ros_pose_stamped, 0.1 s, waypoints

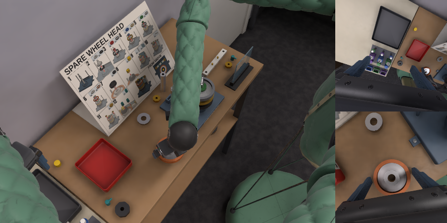R 536 220 883, 29 -17 -94, -50 -87 0, 110. L 708 594 1186, 0 0 -100, 0 -100 0, 110. Camera 298 659 1903, 26 -47 -84, -88 -47 -1
right_pose: {position: {x: 0.5362, y: 0.2201, z: 0.8831}, orientation: {x: 0.952, y: -0.252, z: 0.167, w: 0.046}}
right_gripper: {position: 0.1096}
left_pose: {position: {x: 0.7083, y: 0.5943, z: 1.1858}, orientation: {x: 1.000, y: 0.000, z: -0.001, w: 0.001}}
left_gripper: {position: 0.1100}

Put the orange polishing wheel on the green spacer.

right_pose: {position: {x: 0.5360, y: 0.2201, z: 0.8759}, orientation: {x: 0.951, y: -0.256, z: 0.165, w: 0.047}}
right_gripper: {position: 0.0696}
left_pose: {position: {x: 0.7081, y: 0.5944, z: 1.1855}, orientation: {x: 1.000, y: 0.000, z: -0.001, w: 0.000}}
